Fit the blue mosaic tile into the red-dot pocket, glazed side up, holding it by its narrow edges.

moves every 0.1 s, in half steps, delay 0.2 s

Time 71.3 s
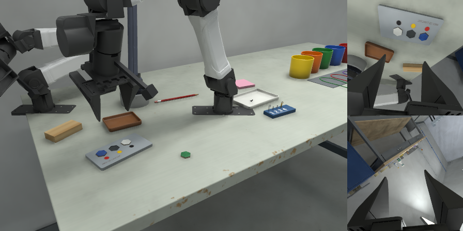C526 R383563405509525404590456497075 L460568395476594526419496442075

hold
hold
hold
hold
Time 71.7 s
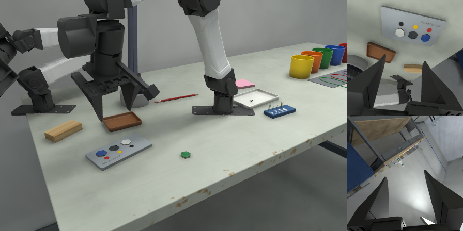C526 R383563405509525404590456497075 L461568396477594527419497442075

hold
hold
hold
hold
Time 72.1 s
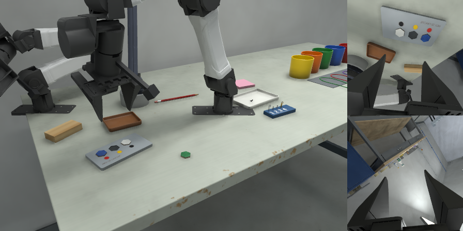C526 R383563405509525404590456497075 L461568396477594527419497442075

done
